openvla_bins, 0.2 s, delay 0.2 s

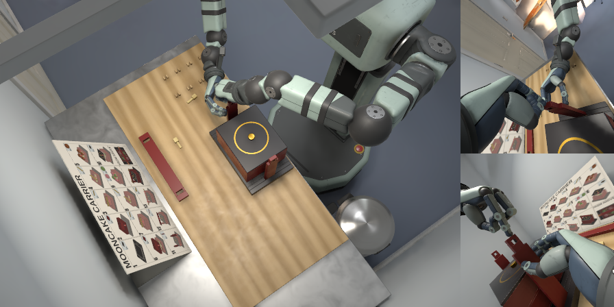R -7 -141 1321, 70 65 -30, -72 63 -30, 25, tips 17 19 105, 18 57 106, 3 57 105, -11 55 101. L -2 -157 1256, 2 33 94, 84 51 -19, 0, tips 18 -37 68, 15 -39 104, 6 -37 62, -9 -34 56. Base. Camera 1351, -3 -33 -94

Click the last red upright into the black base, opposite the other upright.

128 127 126 128 128 128 35 125 127 128 128 128 128 129 128 128 128 128 128 128 125 119 128 128 128 0 128 128 128 127 130 127 128 128 128 128 128 128 128 128 128
